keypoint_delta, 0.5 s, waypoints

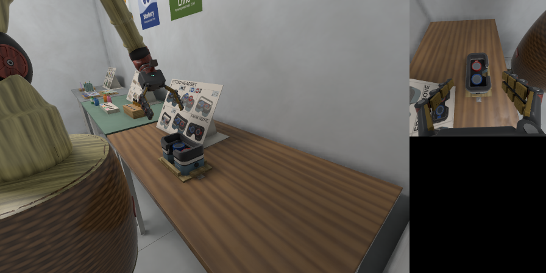R -156 208 715, 40 76 -52, -79 0 -61, 120. Camera 407, -2 41 91, 100 6 0

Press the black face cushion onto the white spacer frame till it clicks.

done
